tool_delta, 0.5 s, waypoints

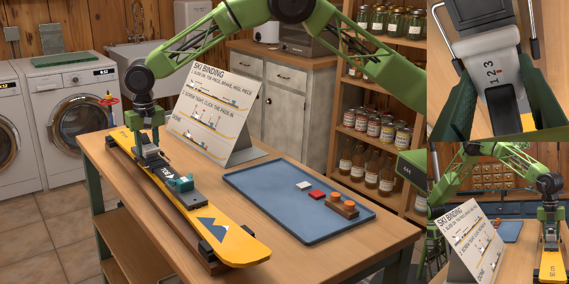R -215 542 1162, 0 100 0, -87 0 -50, 44. Base. Camera 1487, -1 40 92, 100 2 0

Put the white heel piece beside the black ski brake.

R503500500501500500513 B500500500
